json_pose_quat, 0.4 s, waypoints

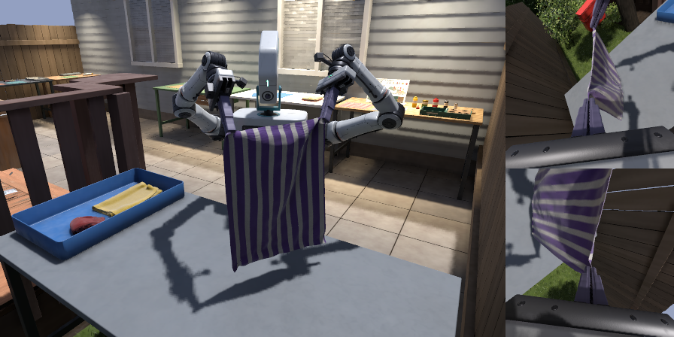R 652 -1 500, 68 38 -63, 47 43 77, 2. L 462 248 501, 72 -17 -67, -59 -66 -46, 2. Base. Camera 1513 261 739, -91 -21 -37, -22 97 -1
{"right": {"position": [0.652, -0.001, 0.500], "rotation": [0.247, 0.396, 0.810, 0.356], "gripper": 0.002}, "left": {"position": [0.462, 0.248, 0.501], "rotation": [0.090, -0.822, 0.401, -0.394], "gripper": 0.002}, "base": [0.000, 0.000, 0.000]}

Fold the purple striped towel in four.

{"right": {"rotation": [0.247, 0.396, 0.809, 0.356], "gripper": 0.000}, "left": {"gripper": 0.000}}
